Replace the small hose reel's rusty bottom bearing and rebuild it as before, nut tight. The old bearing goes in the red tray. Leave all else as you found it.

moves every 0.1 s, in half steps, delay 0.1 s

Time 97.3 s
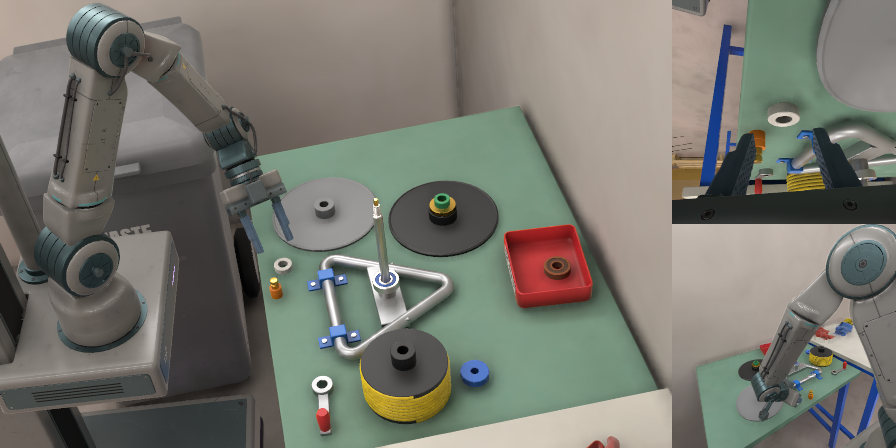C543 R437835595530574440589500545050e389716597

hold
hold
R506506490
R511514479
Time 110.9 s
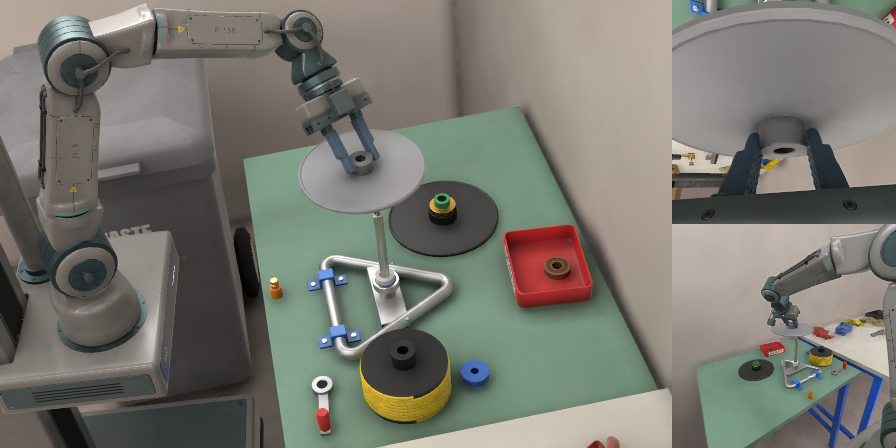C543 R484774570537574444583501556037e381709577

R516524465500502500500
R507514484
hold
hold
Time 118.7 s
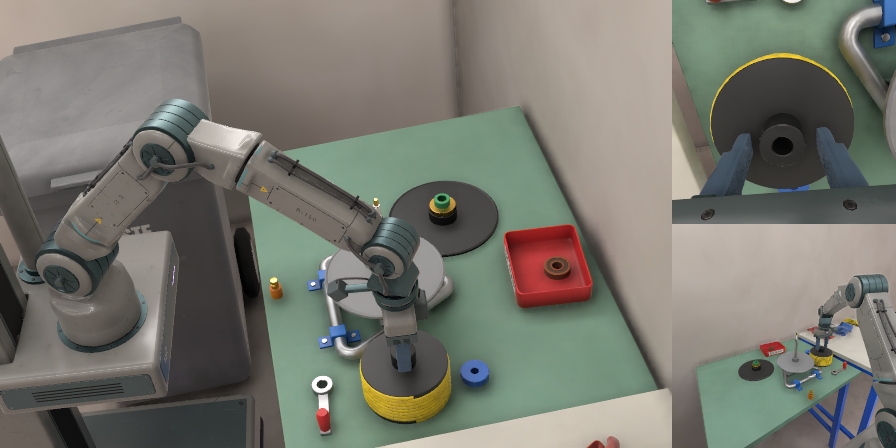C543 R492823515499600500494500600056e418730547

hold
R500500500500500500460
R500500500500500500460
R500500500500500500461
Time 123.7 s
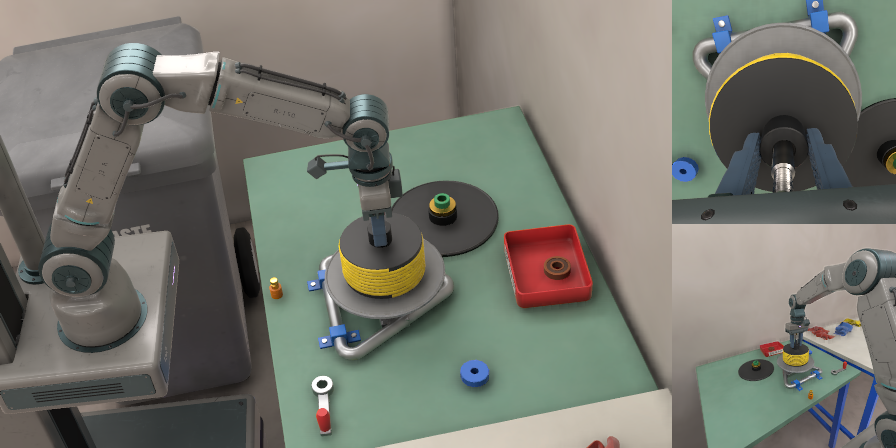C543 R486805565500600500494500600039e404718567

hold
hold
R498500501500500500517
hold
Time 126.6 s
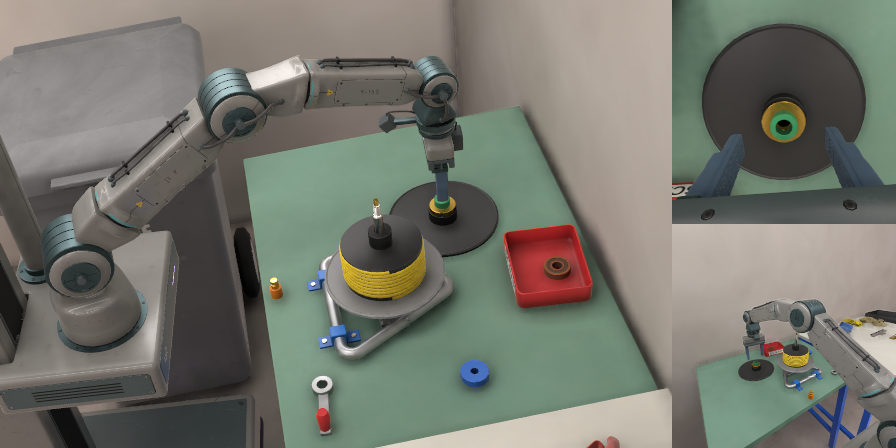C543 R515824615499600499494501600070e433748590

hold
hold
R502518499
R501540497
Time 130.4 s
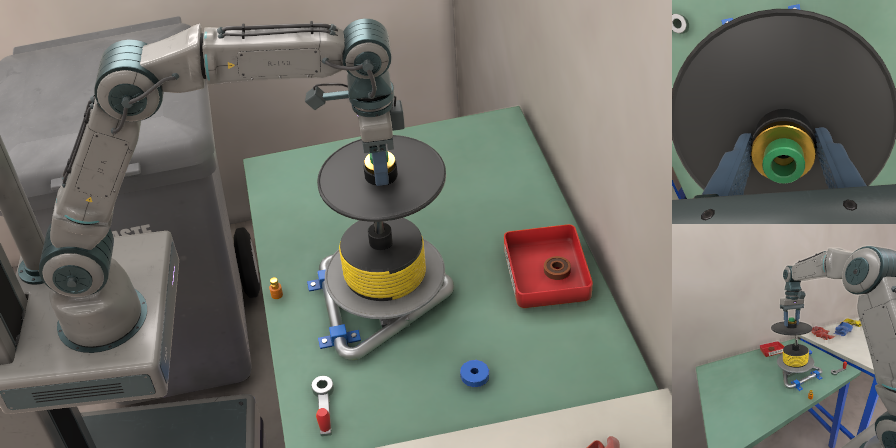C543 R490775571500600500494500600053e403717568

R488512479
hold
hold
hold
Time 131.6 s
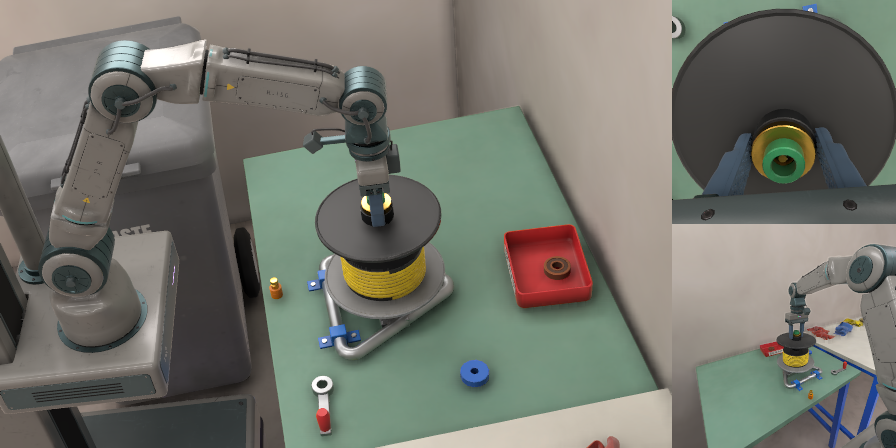C543 R486793565499600500494500600053e401716567

R497530499
R500524500
R500526500
R500526500
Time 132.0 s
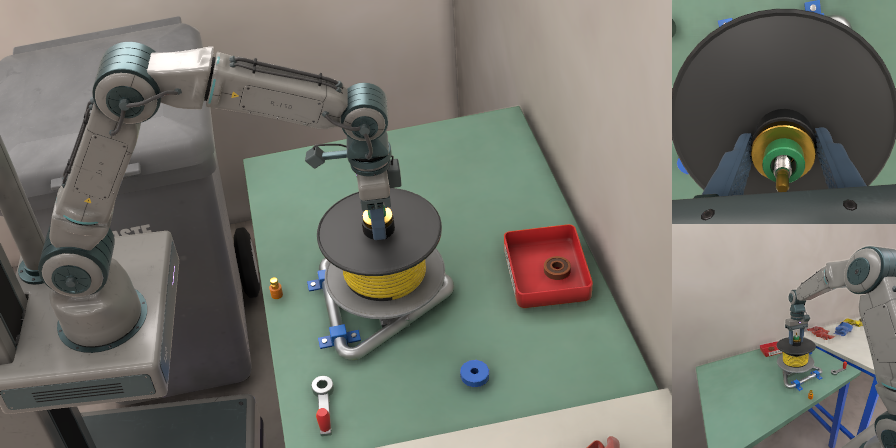C543 R486799565499600500494500600053e402717567

R499524498
R499520498
R500510500
hold
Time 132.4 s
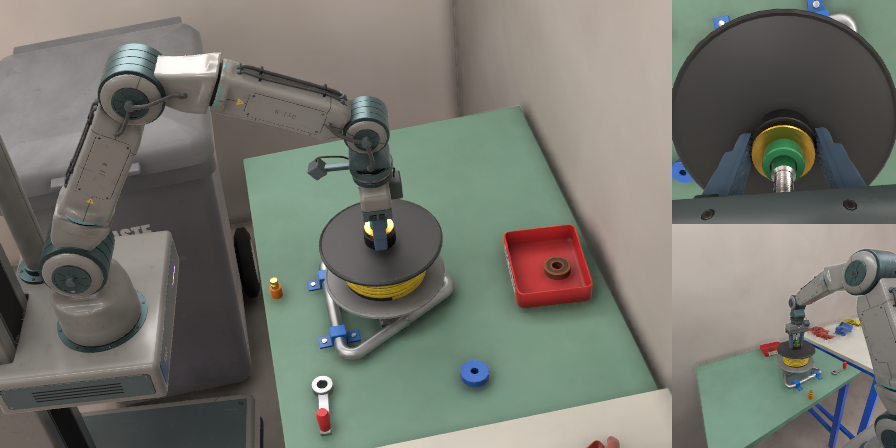C543 R486805565499600500494500600053e404718567

hold
R498502501500500500517
hold
hold
hold
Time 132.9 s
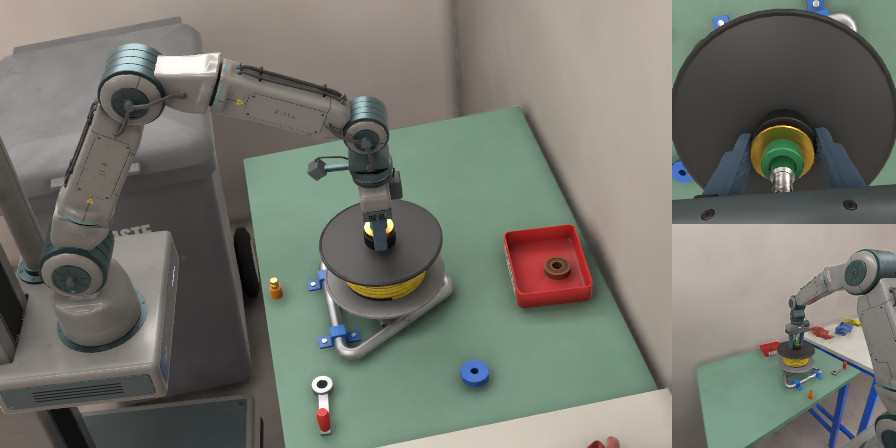C543 R486805565500600500494500600053e404718567

hold
hold
R499488498
R499468498
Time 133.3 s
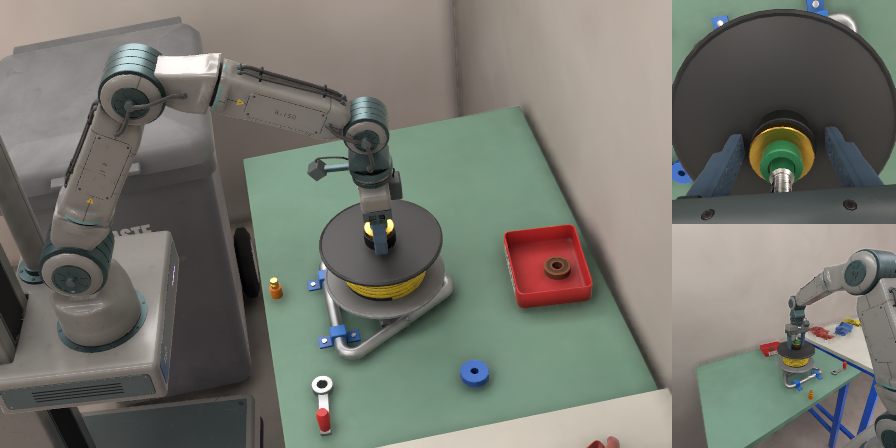C543 R486806566499600500494500600070e404718567

R499440498500500500482
R500416496
R490412483
R480424466
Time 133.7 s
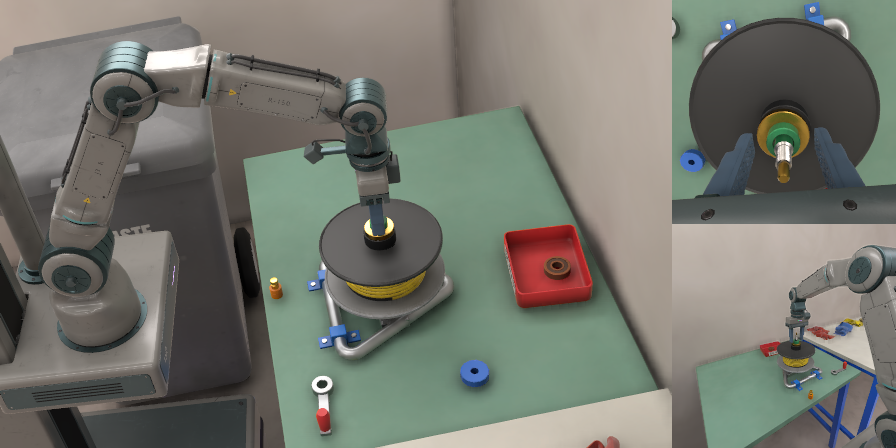C543 R486797565499600500494500600052e401716566

R467452445
R457484428
R451516422
R453542421
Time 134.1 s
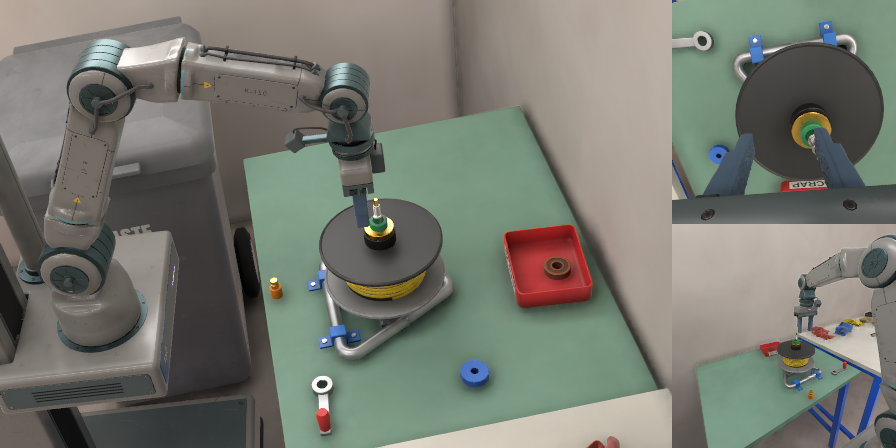C543 R479783554499600500494500600052e394713564

R456560426
R459572431
R463578438
R466582443
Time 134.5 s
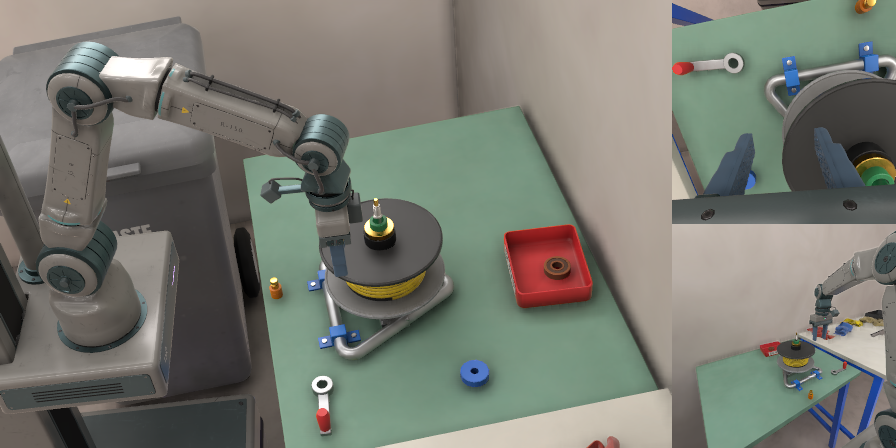C543 R470795539499600500494500600052e389711560

R468584447
R468586450
R471588455
R474588457
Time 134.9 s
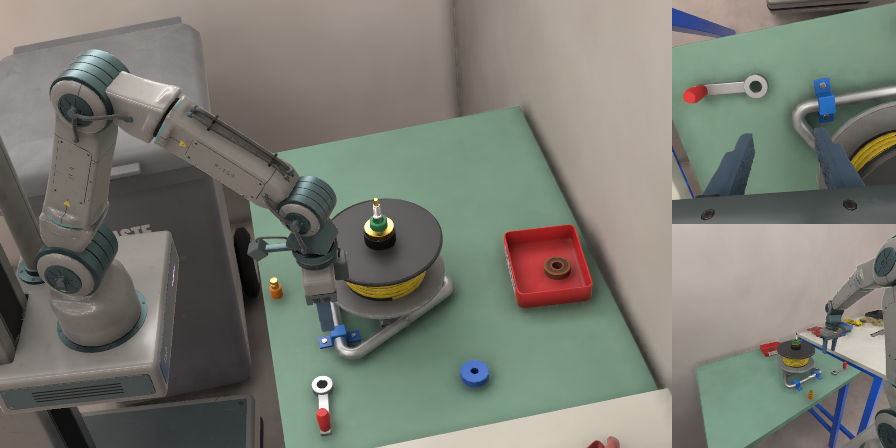C543 R462813527499600500494500600052e392713556

R478576464
R484556473
R491532485
R494514494
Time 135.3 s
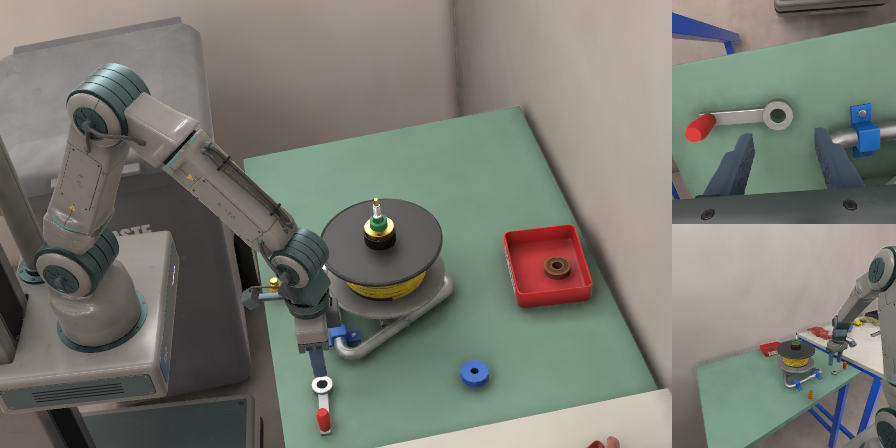C543 R458828520499600500494500600052e398716552

hold
hold
hold
R502514499
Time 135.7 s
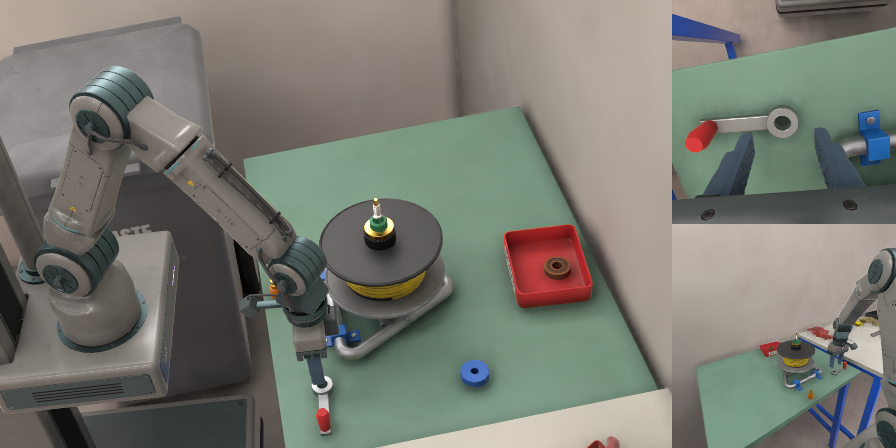C543 R457831519499600500494500600052e398716551

R502530499
R502542499
R500544500500498500500
R499540498
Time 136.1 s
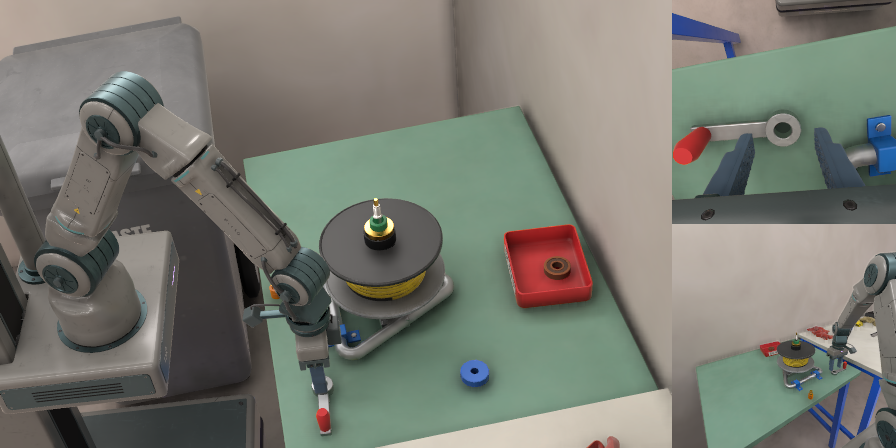C543 R457838519499600500494500600052e402718550

R500532500
R500518500
hold
hold
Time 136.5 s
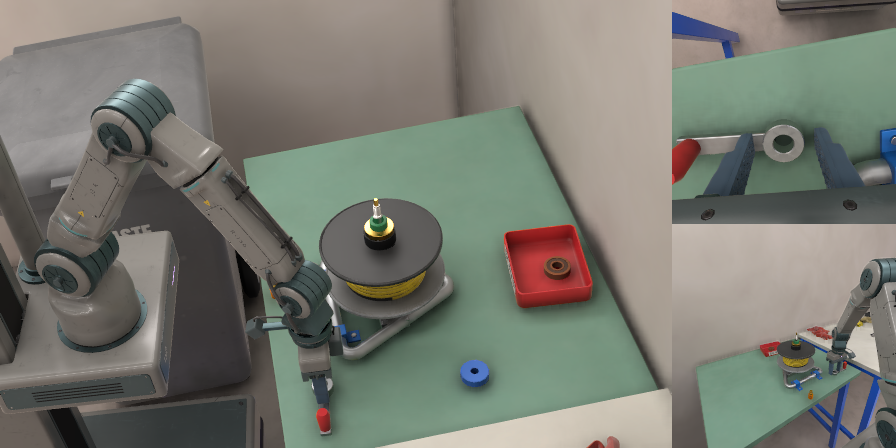C543 R457843519499600500493500600052e405721548

R500500500500500500460
R500500500500500500460
R500502500500500500465
hold
R501498502
R499480503
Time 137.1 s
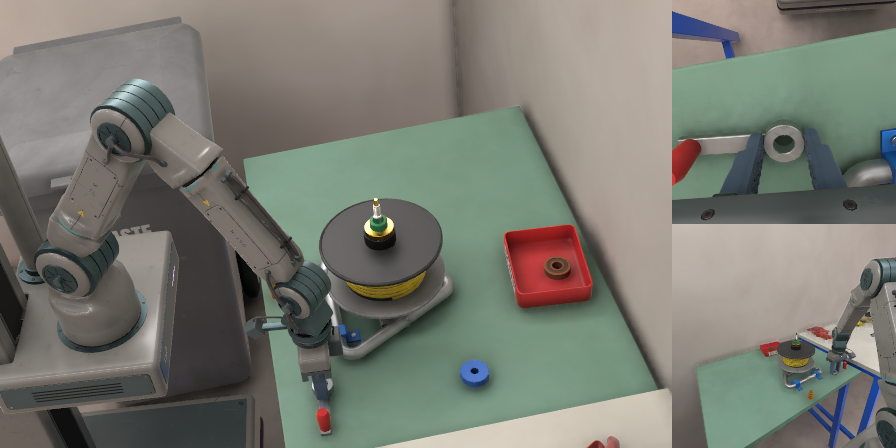C543 R457843518499600500493500600035e405721548

R502456503500498500500
R507428512500496500500
R514410524500496500500
R522404536500494500500
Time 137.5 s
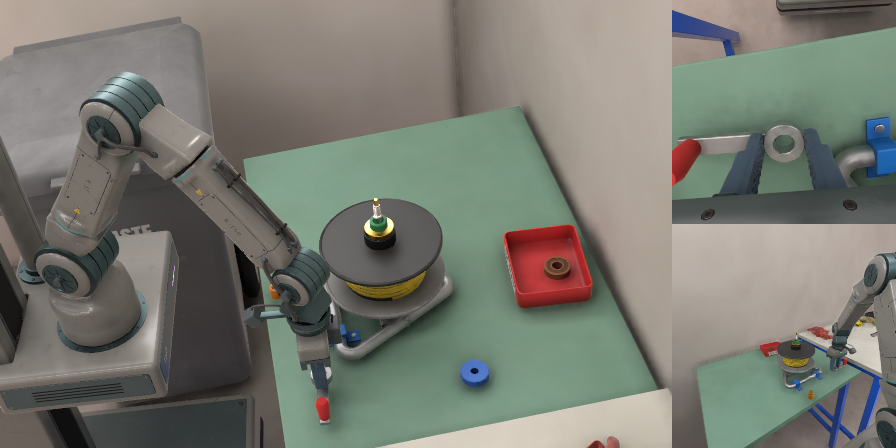C543 R458835520499600500492500600035e401718550

R526404543500492500500
R531408549500492500500
R533412552500492500500
R536416556500492500500
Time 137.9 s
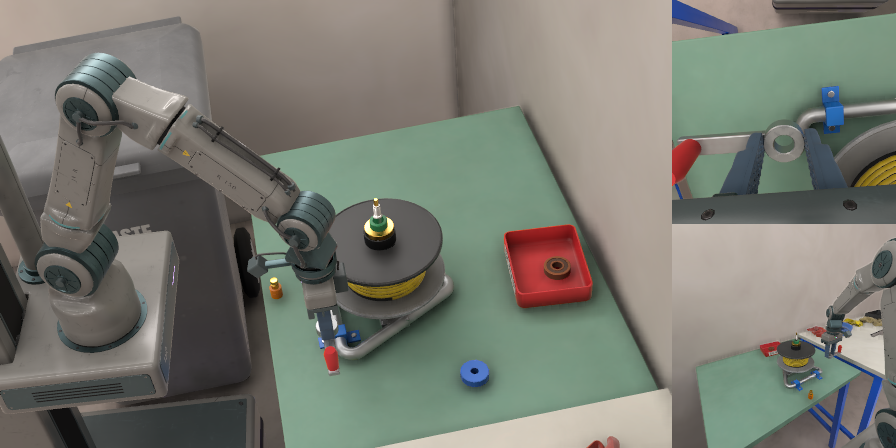C543 R462817527500600500488500599035e392713556

R536418560500492500500
R538422564500492500500
R541426564500492500500
R543428568500492500500
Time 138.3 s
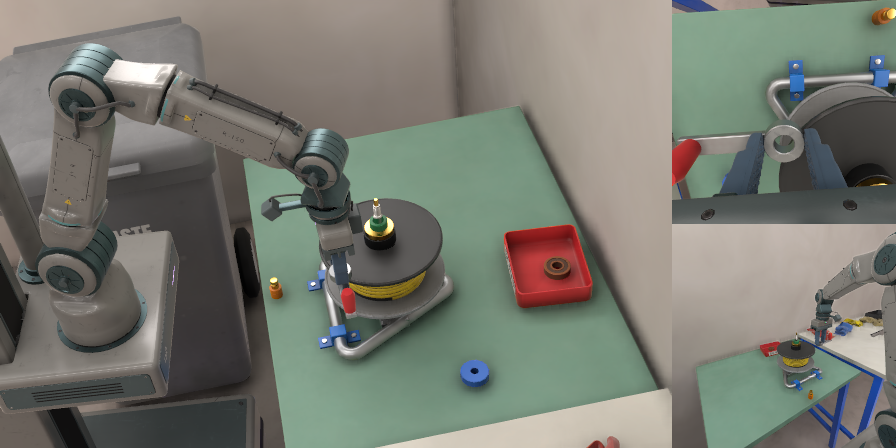C543 R471797541499600500481500598035e390712560

R543432572500492500500
R544444574500492500500
R545456571500494500500
R537478557500496500500
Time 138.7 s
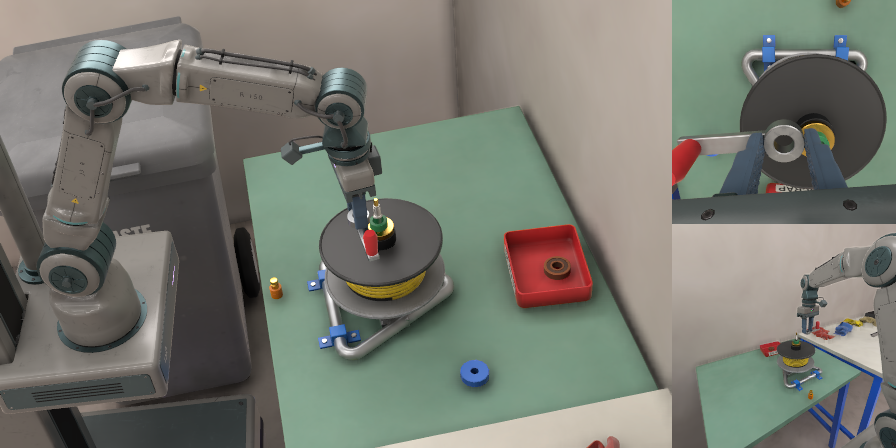C543 R480782556499600500475500597035e394713563

R525498541
R513504522
hold
hold
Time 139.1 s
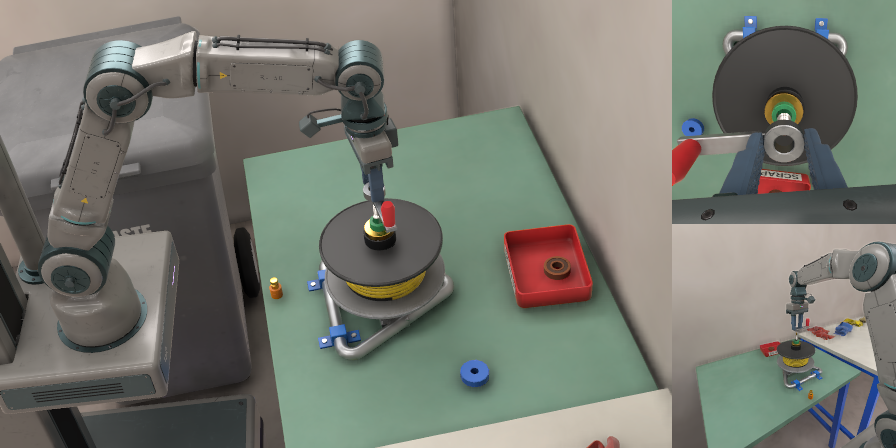C543 R486780565499600499473500596035e400716566

hold
hold
R499500498
hold
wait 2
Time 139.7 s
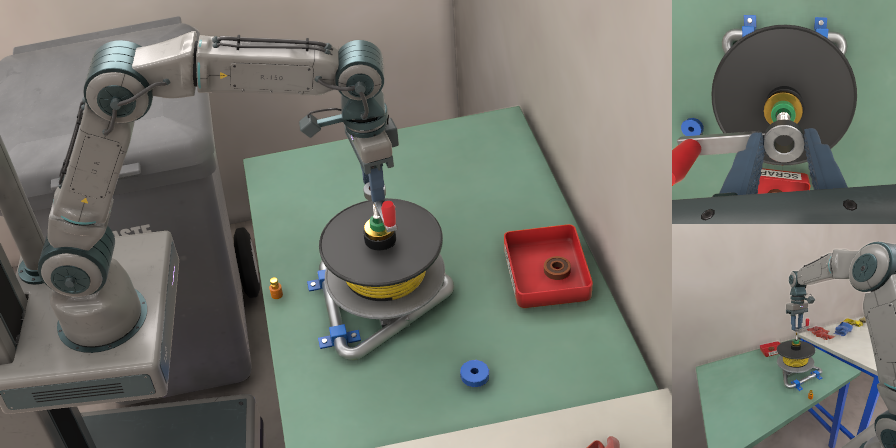C543 R486780565499600500474500596035e400716566

R499512498
R499526498
R500534500
R500538500
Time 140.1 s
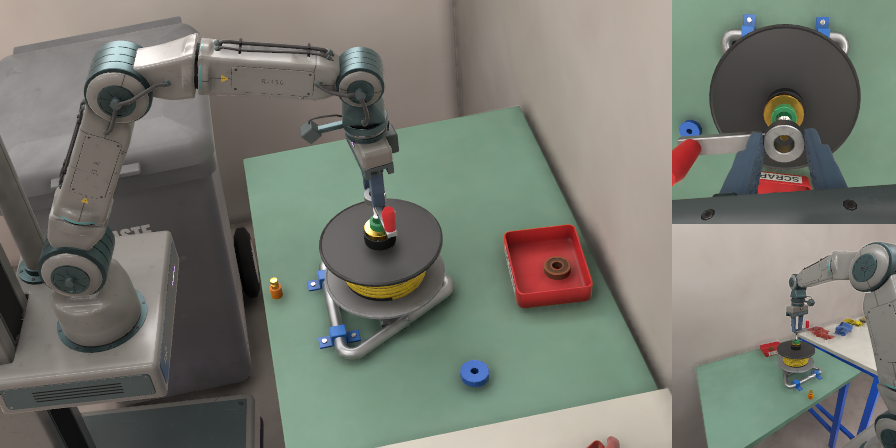C543 R486784565499600500474500596035e400716566

R500540500
R500538500
R500530500
R500524500
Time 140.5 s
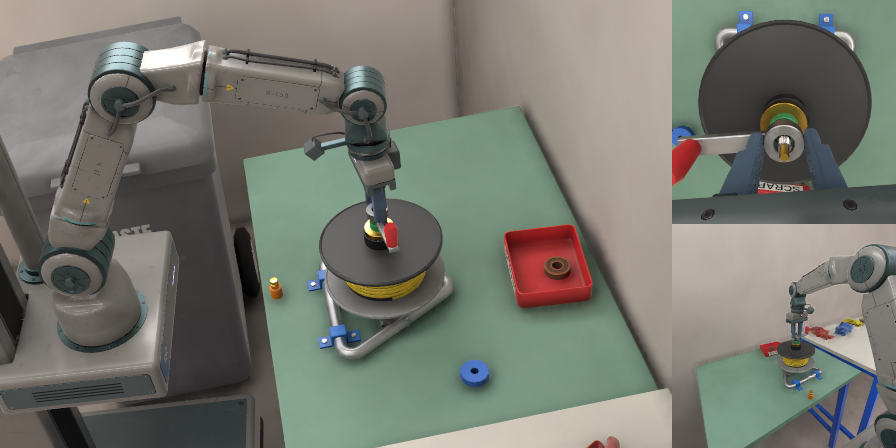C543 R486792565499600500474500596035e401716566

R500512500
hold
hold
R500502500500500500517
hold
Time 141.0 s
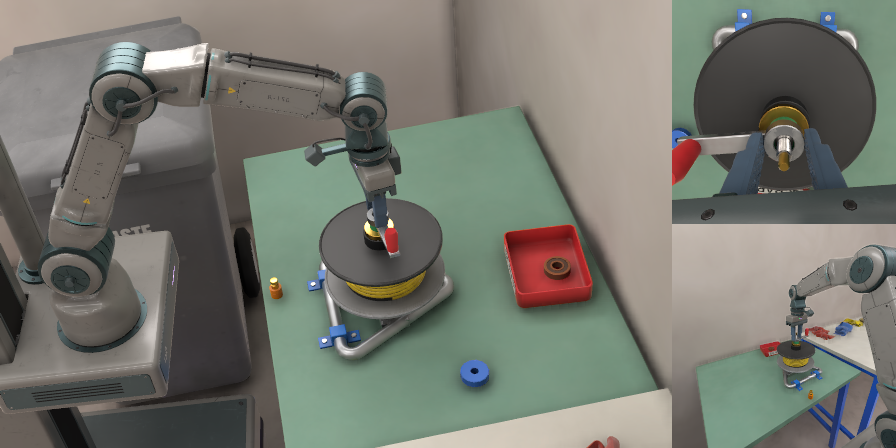C543 R486794565499600500473500596035e401716566

hold
hold
R499488498500498500500
R501466497500496500500
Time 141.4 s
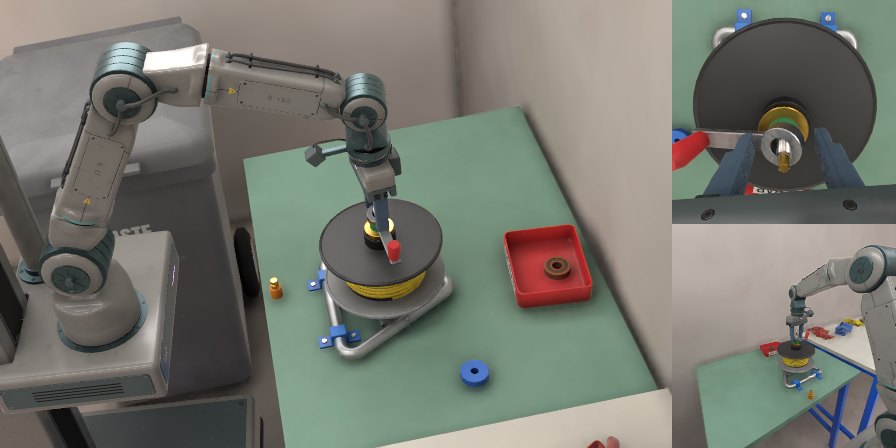C543 R486794565499600500473500596052e401716566

R510446485500488500510
R526434466500476500500
R542440442500466500500
R554458426500458500500
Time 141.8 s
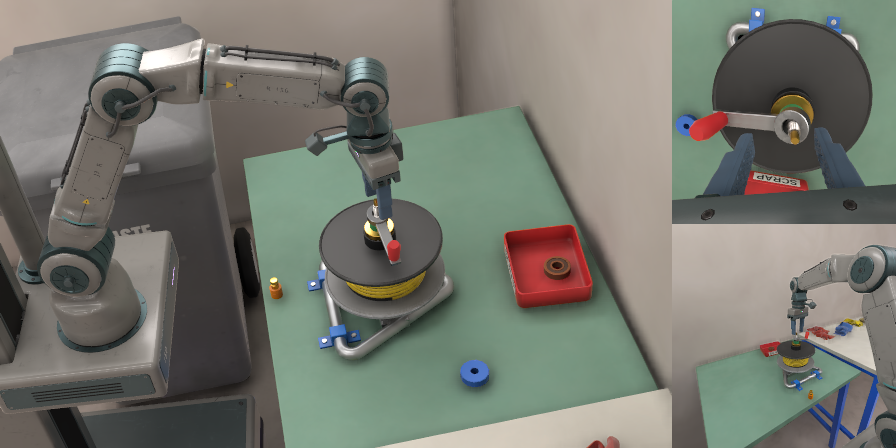C543 R489784562499600500464500593052e402717564

R561484415500452500500
R564506413500448500500
R563526414500444500500
R559544419500442500500
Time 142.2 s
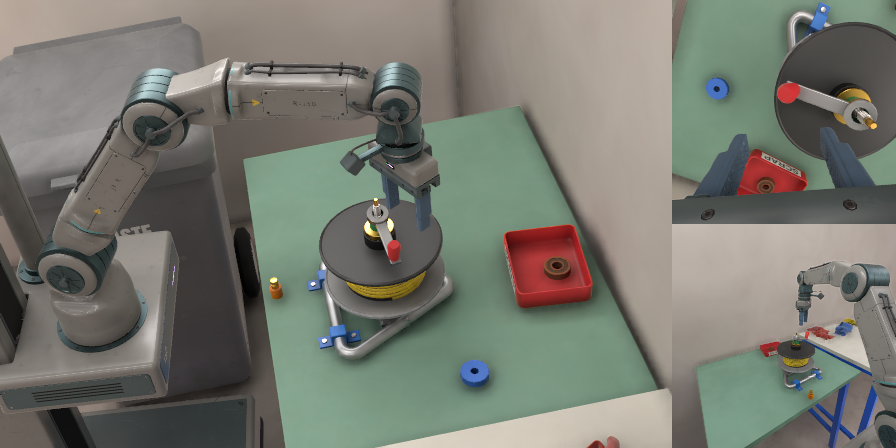C543 R501779545499600500435500576062e415726556

R554560426500442500500
R549572434500440500500
R542584445501440497500
R535592453501442497500
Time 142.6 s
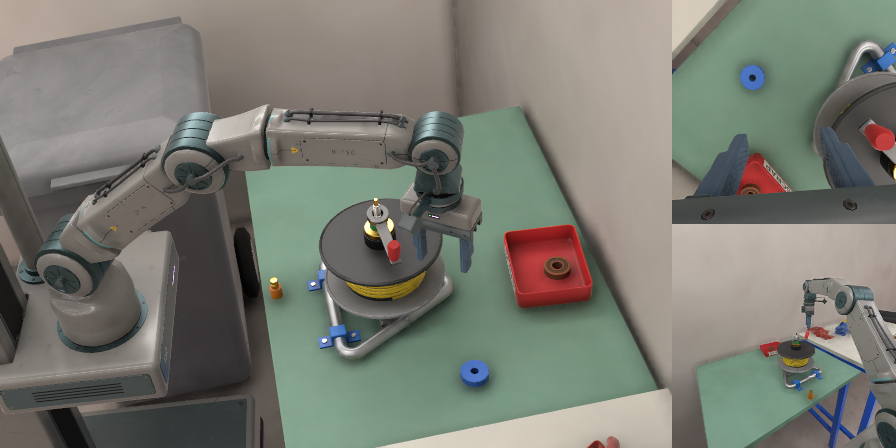C543 R513791529498600500409499541062e428740547

R527596463499446498500
R520602472500448500500
R514604480500452500500
R510602485499460498500
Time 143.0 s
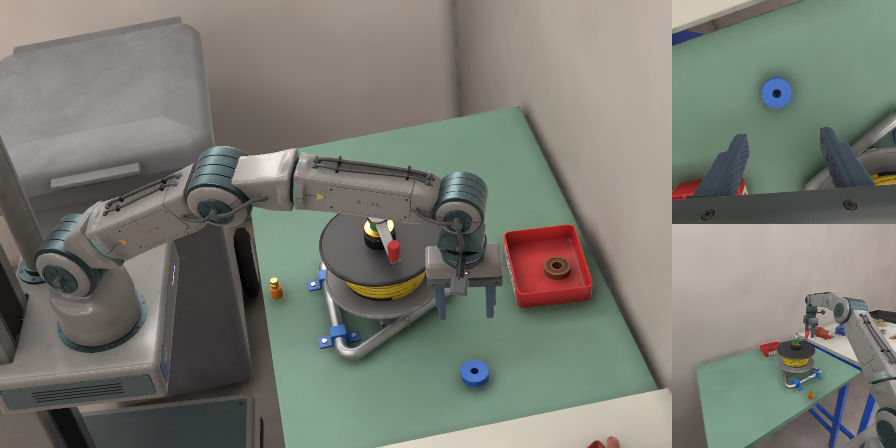C543 R519812520499600500400499501062e434750540

R507590491499470498500
R502566496500480500500
R502540499500488500500
R500516500
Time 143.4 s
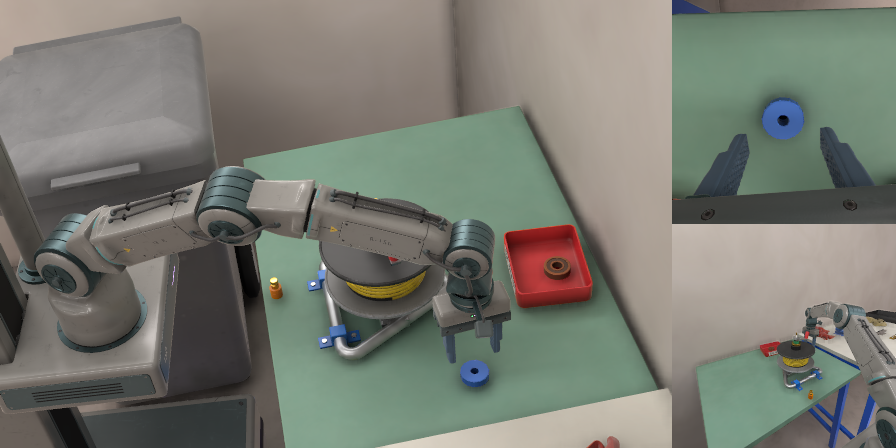C543 R520831518499600500403499477062e437757537

hold
hold
hold
R500512500
